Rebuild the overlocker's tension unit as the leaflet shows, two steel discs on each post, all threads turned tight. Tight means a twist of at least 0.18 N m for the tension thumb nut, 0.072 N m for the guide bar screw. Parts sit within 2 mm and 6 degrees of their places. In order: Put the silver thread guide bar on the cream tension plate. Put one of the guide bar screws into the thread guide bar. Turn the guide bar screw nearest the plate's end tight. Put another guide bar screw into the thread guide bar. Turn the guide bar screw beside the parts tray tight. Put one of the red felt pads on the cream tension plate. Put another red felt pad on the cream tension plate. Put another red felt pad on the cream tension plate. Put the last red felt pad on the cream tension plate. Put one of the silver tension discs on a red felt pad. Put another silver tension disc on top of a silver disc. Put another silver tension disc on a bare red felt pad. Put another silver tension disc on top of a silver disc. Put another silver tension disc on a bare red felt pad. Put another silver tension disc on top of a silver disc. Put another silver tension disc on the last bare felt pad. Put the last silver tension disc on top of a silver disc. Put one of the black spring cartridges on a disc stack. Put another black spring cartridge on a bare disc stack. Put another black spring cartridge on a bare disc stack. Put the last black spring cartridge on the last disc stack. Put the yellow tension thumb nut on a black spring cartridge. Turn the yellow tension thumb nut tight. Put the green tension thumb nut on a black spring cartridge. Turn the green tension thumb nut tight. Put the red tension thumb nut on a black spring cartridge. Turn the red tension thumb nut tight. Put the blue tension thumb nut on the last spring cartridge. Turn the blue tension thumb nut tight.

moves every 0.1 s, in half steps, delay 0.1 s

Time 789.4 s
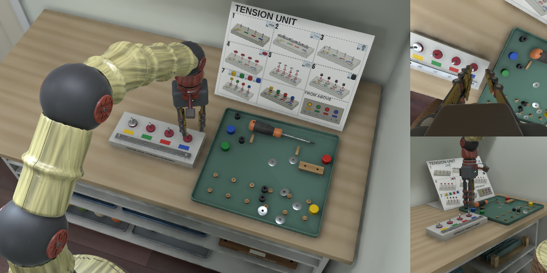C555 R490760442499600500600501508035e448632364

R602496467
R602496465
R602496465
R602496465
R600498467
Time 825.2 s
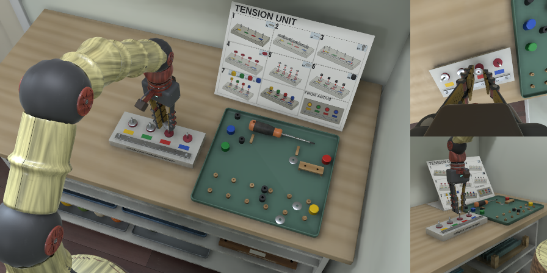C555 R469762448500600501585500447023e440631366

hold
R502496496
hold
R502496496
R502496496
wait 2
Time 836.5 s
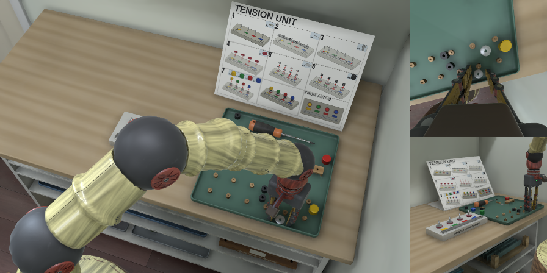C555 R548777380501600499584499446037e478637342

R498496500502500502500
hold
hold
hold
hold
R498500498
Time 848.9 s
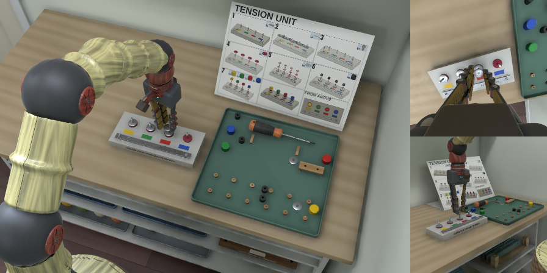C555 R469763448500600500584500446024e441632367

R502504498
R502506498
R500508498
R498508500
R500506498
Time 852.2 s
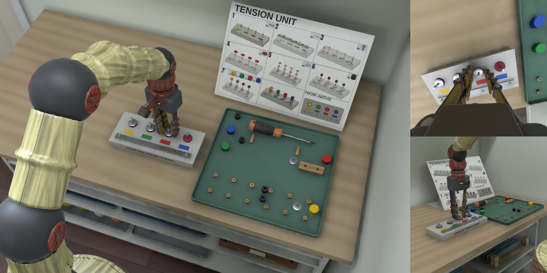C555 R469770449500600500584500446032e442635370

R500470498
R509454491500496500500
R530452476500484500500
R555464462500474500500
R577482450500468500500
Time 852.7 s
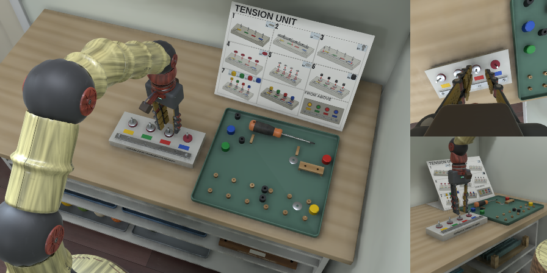C555 R472762447500600500587500451035e442632366

R586494444500462500500
R588498441500460500500
R588496439500460498500
R588496439500460498500
R588496439500460498500
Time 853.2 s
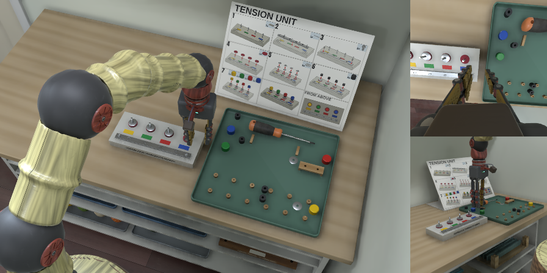C555 R495760432499600501599501484035e450630358

R588498441498460498500
R588498441498462498500
R590498441500462498500
R590496441500460498500
R588496441500460498500
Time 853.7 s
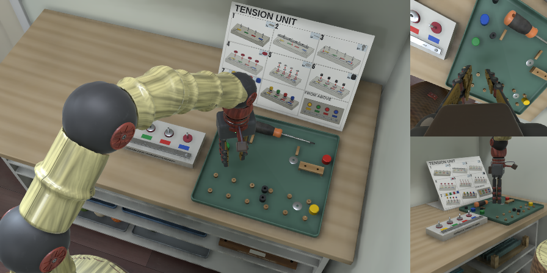C555 R519760416499600500598501521035e460631353

R588498441500460498500
R588498441500460498500
R586498442500462498500
R584498444500462496500
R578504448500464496500
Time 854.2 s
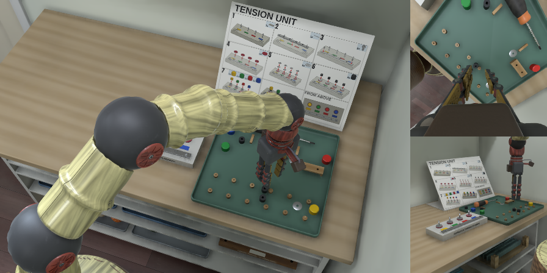C555 R543760401499600500583501556035e472634348

R565516457498468498500
R548528468498474498500
R529536480500478498500
R513534489500484498500
R502526496
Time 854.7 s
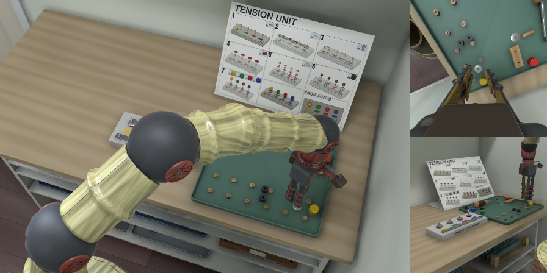C555 R560767390499600500564501577035e482640346

R500516500
R498504500500500498500
hold
hold
hold
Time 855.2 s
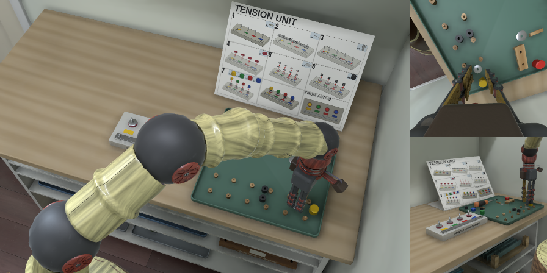C555 R561771390500600500561500579035e484642347

hold
hold
R496498502
R494498502
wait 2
R494510496500508500496
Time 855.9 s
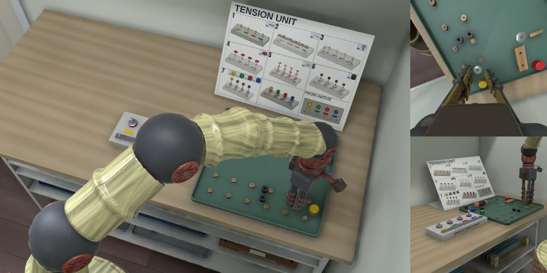C555 R560771390500600500561500579035e484642347

R492524497500514500500
R494526496
R496516498
R496506498
hold
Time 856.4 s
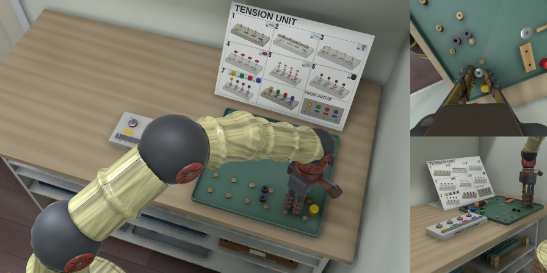C555 R559777389500600500566500575031e485644348

R498496500
hold
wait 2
R498496500502502498500
R498496500504502496500
R496496498502500498500
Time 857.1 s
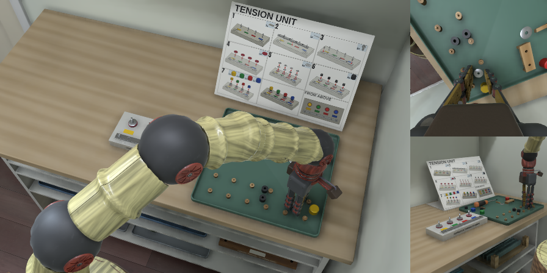C555 R560777390501600501567499574031e485644348

R498496498498500502500
hold
R498496500
hold
hold
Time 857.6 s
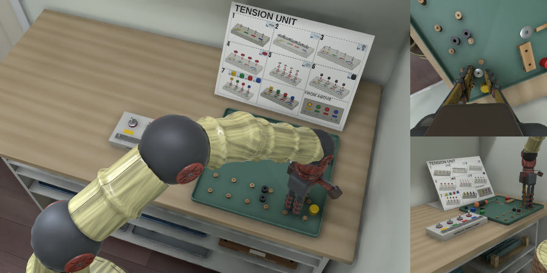C555 R560777390500600500567500574031e485644348

hold
hold
R498498500502500498500
hold
hold
R498494500498500500500
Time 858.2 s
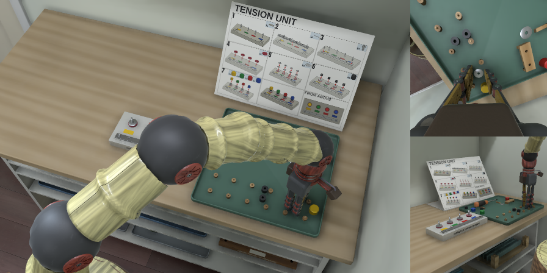C555 R559777389501600501567499574031e485644347

R498496500
hold
hold
hold
R498496498502500500500
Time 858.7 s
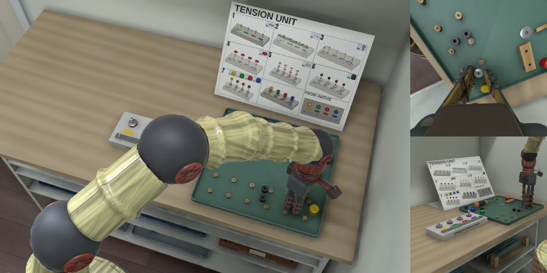C555 R559777390501600500567500574031e485644348

R498496498502500498500
hold
R496496500498500502500
hold
hold
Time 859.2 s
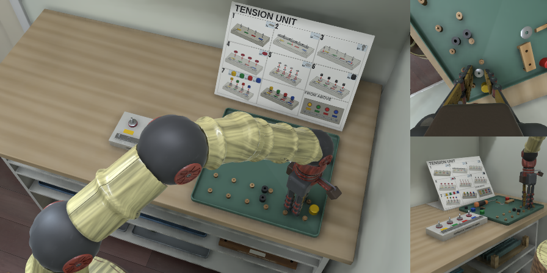C555 R559777389500600500567500574031e485644348

hold
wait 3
R498498500
R498502500
R498502500
R498496500
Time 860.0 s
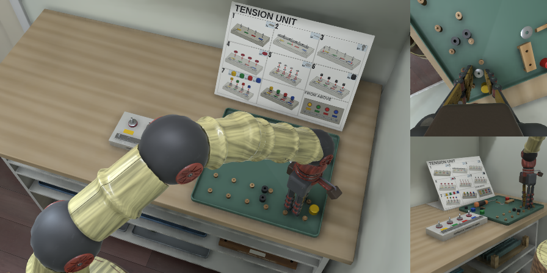C555 R559777390500600500567500574031e486644348

hold
hold
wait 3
R496498498
R496500498500500500492
hold
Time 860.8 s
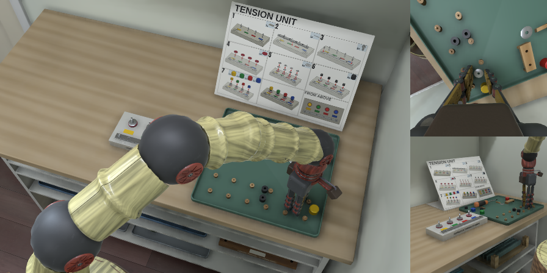C555 R559777390500600500567500574031e486644348

hold
hold
hold
R498500500
hold
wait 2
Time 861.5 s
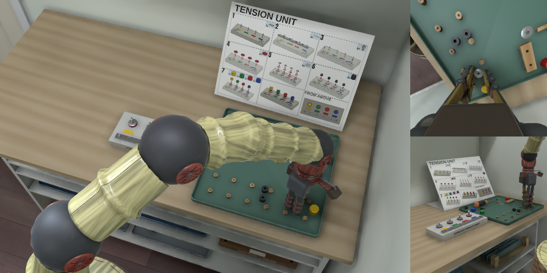C555 R559777389500600500567500574024e486644348

R498502500
R498506500
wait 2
R498504500
R498502500
R498500500
hold
R498498498
R496494498
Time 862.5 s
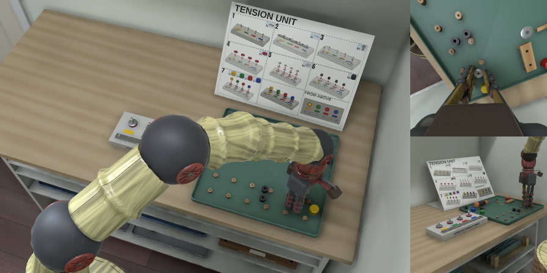C555 R559777390500600500567500574024e486644348

R496482498
R494470502
R477460516
R454458529500504500500
R448470534
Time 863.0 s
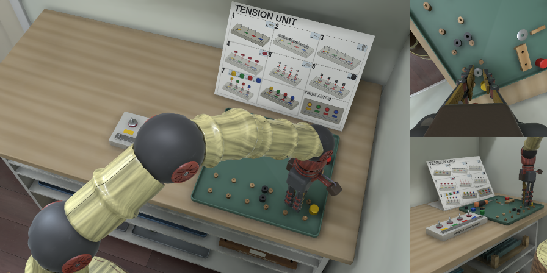C555 R558772391500600500567500574023e483641347

R469486520500502500500
hold
hold
R513500487500502500508
R524502478500506500500
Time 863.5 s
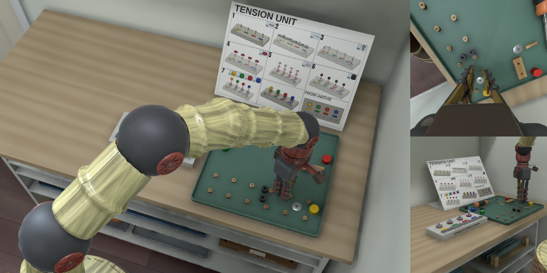C555 R551769396500600500568500573023e478639348

R530504474500506500500
R528506476500506500500
R521504482
R513500489
R506496494
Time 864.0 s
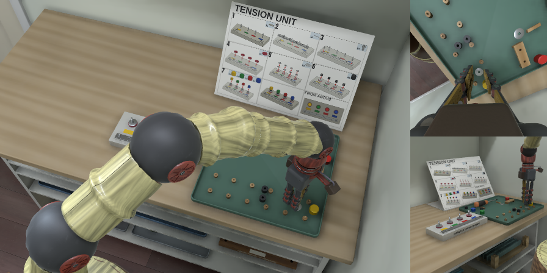C555 R558771390500600500572500570028e483641347

hold
hold
hold
R498500500500514500500
R498504498500528500500
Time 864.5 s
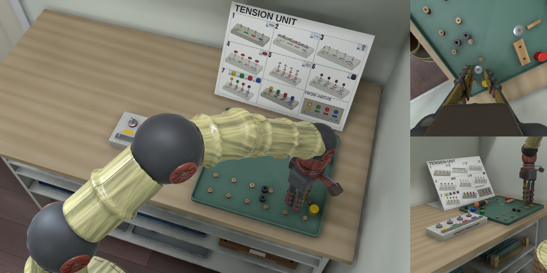C555 R559771389500600500573500569031e483641347

R498506498500534500500
R496506498500534500500
R496510498500530500500
R498514498500524500500
R498514498
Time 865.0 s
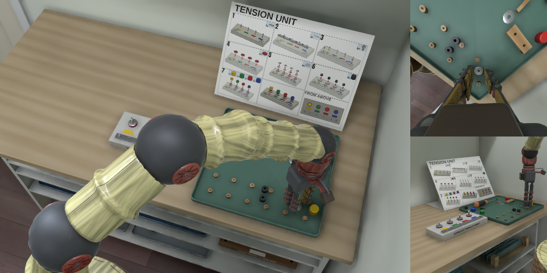C555 R559774389500600500590500544031e484642347

R498512498500504498500
R496506500
R496500500
hold
hold
hold
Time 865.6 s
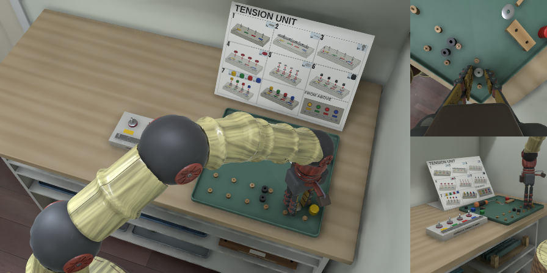C555 R559777389500600500591500541031e485644348

hold
R498498500
R498500500
R498502500
R498504500
R498496500
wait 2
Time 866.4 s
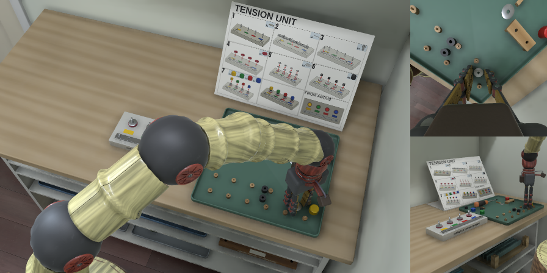C555 R560777389500600500591500541031e486644348

R496496498
hold
hold
R498498498
R498500498500500500492
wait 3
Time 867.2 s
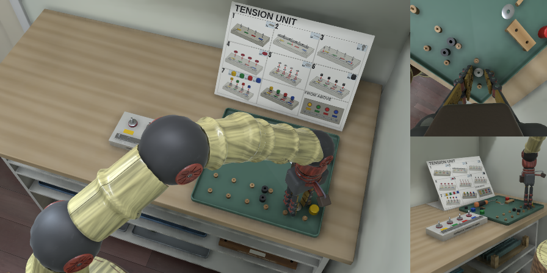C555 R559777389500600500591500541031e486644348

hold
R498500500
hold
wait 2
R498504500
R498506500
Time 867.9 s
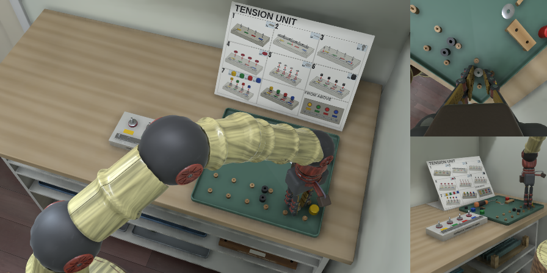C555 R559777389500600500591500541024e486644348

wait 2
R498504500
R498502500
R498500500
hold
R496498498
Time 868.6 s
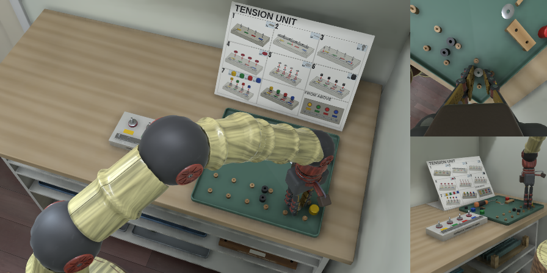C555 R560777389500600500591500541024e486644348

R496496498
R496484498
R492468503
R477458516
R456458529
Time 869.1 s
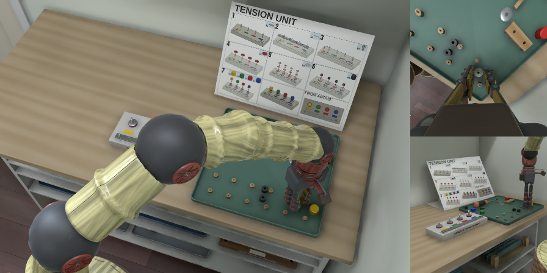C555 R559773389500600500591500541024e484642347

R433468547
R418478558
R410484563
R410484563
R410484563
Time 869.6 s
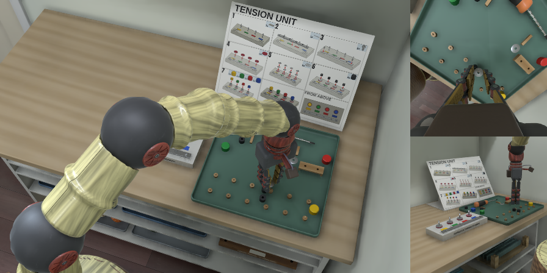C555 R539767404501600499591499541024e472636350

R410482563
R410484563
R410484563
R410486563
R412484563
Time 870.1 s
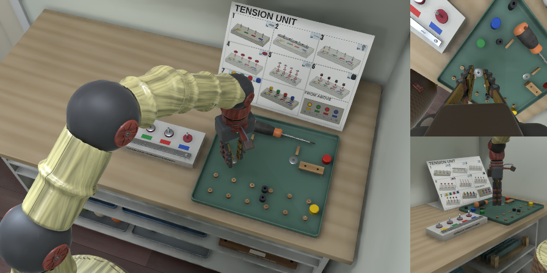C555 R514764421501600499591499541024e460632356

R414486562502500504500
R416488560
R426492554
R435494545
R446498536
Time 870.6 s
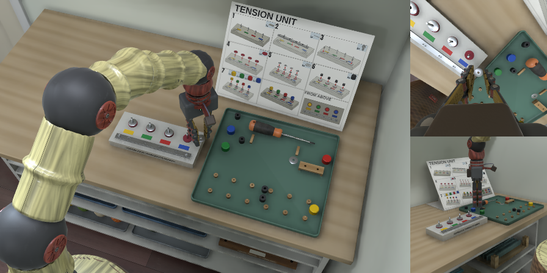C555 R492761438501600500591500541024e450631361

R458500529
R473504520
R485506511
R494504502
hold
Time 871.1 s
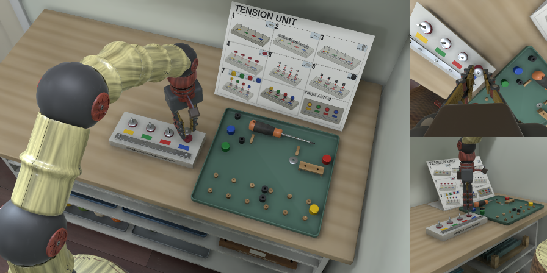C555 R483763444500600500591500541024e447633365

R500496496
hold
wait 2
R502496496
R504496496
hold
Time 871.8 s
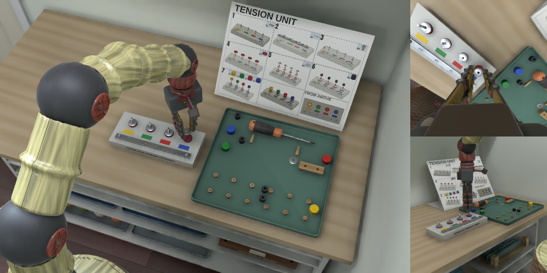C555 R483763444500600500591500541024e447633365

hold
hold
R502498496
R502500494
R501502492
R500506494
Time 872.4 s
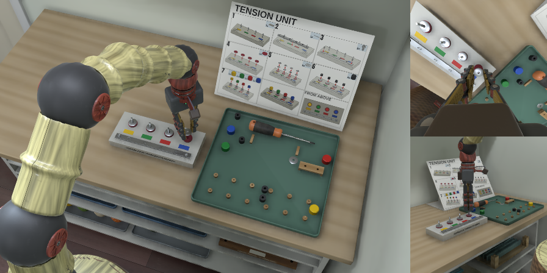C555 R484763443500600500591500541024e447633365

R500508496
R500508498
R500508496
R500504498
R504500500
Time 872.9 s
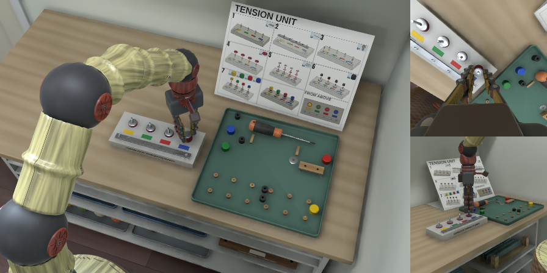C555 R484766443500600500591500541024e447634366

R502498500
R500498500
R500498498
R502496494
R502496494
R502498496
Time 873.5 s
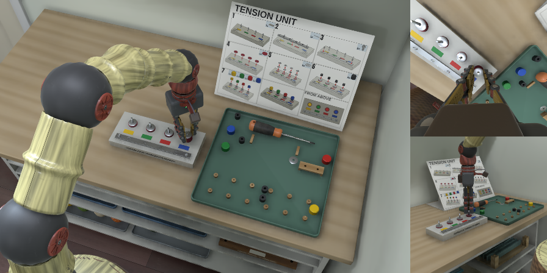C555 R484767443500600500591500541024e448634366

R500502498
R500506498
R500508498
R500508498
R502508496
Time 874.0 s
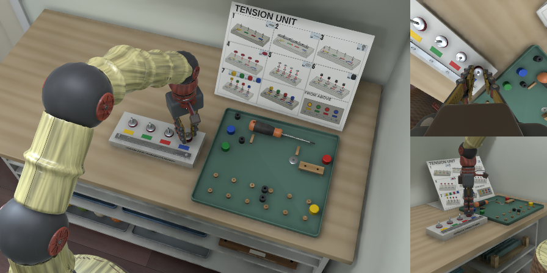C555 R484768443500600500591500541024e448635367

R502506496
R500504498
hold
hold
hold
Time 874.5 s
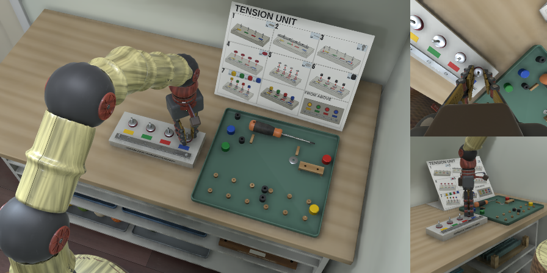C555 R484771443500600500591500541024e448635368

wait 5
R502496496500500500510
hold
hold
hold
hold
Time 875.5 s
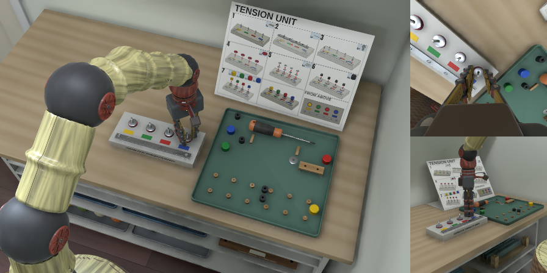C555 R484770443500600500591500541030e448635368

hold
R500488498
R500468498
R510450495
R537450489500504500500
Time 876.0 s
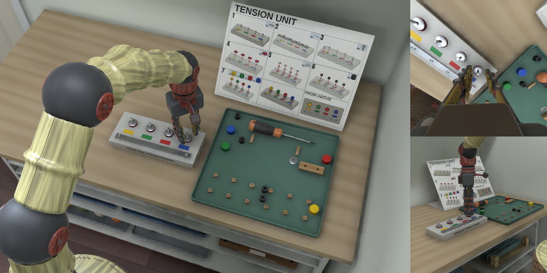C555 R484766443500600500591500541034e448634367

R569462483500508500503
R595482479500510500500
R607496476500512500500
R609498476500512500500
R608496474500512498500
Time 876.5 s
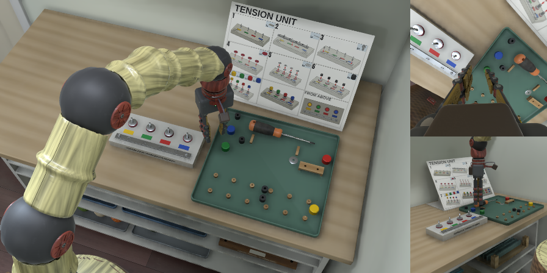C555 R506761438499600500594501533036e455634364

R608496474500512498500
R608496474500512498500
R608496474500512498500
R609496476500512498500
R605498476500512498500
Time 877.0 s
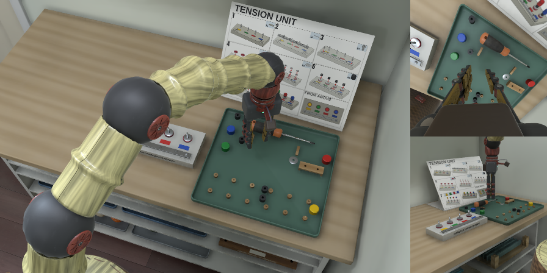C555 R533760433499600500597501523037e470640364

R599502477500512498500
R585514480500510496500
R567526483500508496500
R541536489500508498500
R522536494
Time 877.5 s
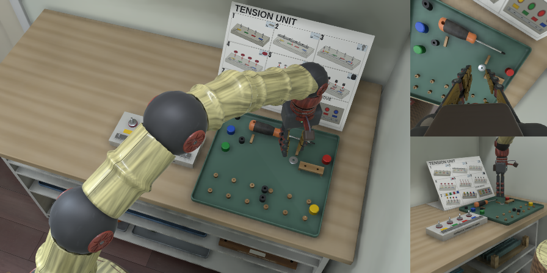C555 R560765427500600499599500512037e485650365

R508528499
R498516498500502498500
R496504498
hold
hold
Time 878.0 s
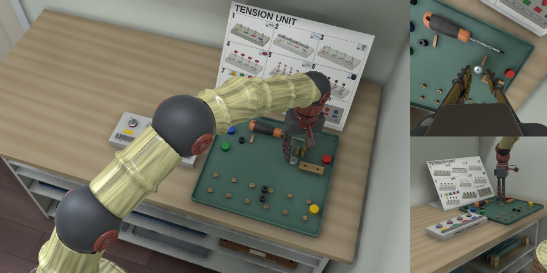C555 R562771426500600499599500510037e488654366

R498498500
hold
hold
R496496500
R494496500
hold
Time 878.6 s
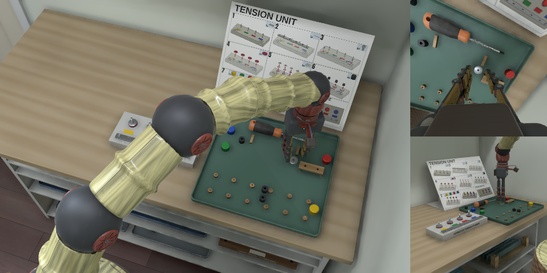C555 R561771427500600499599500510037e488654366

hold
hold
R500512496500508500500
R500526494500514500500
R500528496500510500500
R500516498
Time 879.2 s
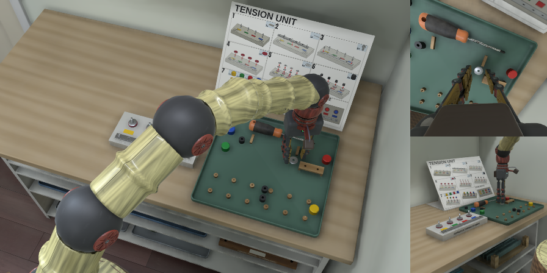C555 R561774426500600499600500505037e488656367

R498506498
hold
hold
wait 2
R498498500
R498500498
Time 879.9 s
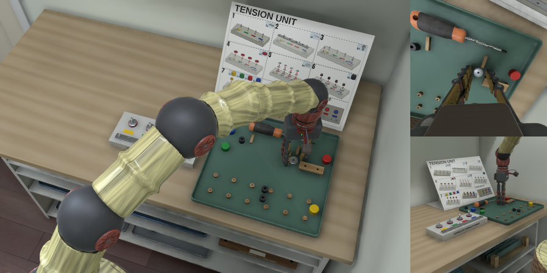C555 R561777426500600499600500504037e489657367

R498502498
R498504498
R498496498
hold
hold
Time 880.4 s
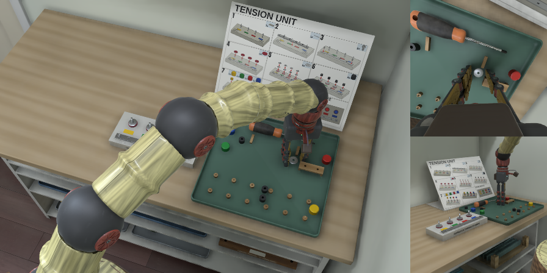C555 R561777426500600499600500504037e489657367

hold
hold
hold
hold
R498498498
R498500498500500500486
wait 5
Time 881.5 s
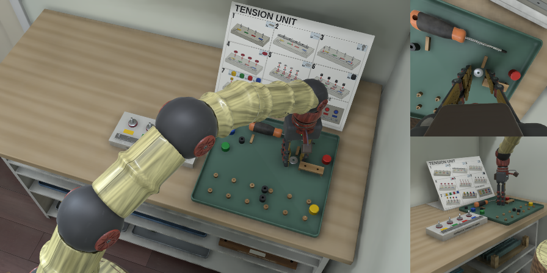C555 R561777426500600500600500504035e489657367

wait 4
R498500498
R498504498
R498506500
hold
hold
